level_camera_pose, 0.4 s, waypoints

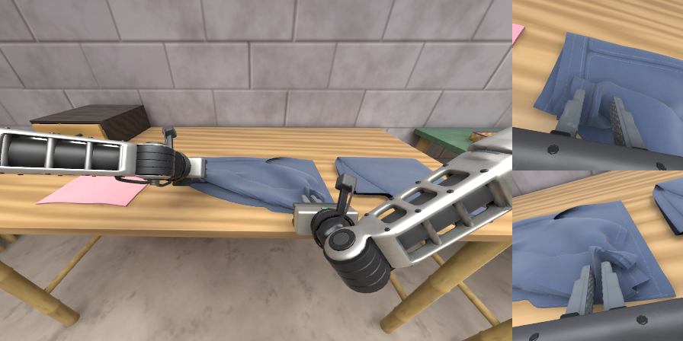R 132 297 319, 1 38 93, 100 0 -1, 12. L -183 286 438, 1 61 79, 100 0 -2, 33. Base. Head 0 33. Camera 1131, 0 54 84, 100 0 0
R533574330501538593600500499012 L454572359501561579600500498033 B500500500 E500500

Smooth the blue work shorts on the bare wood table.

R533574329501538593600500499055 L454572359501561579600500498055
